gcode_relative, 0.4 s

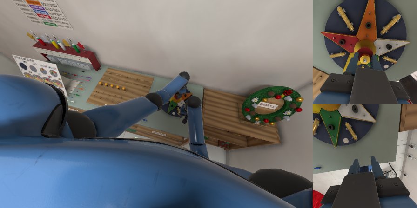R 412 -104 127, -1 0 -100, 0 -100 0, 37. L 609 -29 90, 0 0 -100, -84 -54 0, 39. Base. Camera 91 17 881, 44 12 -89, 27 -96 0

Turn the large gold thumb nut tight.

T2 G91 G1 X-0.2 Y0.3 Z0.2 A0.1 B-0.1 C47.7 S38.5
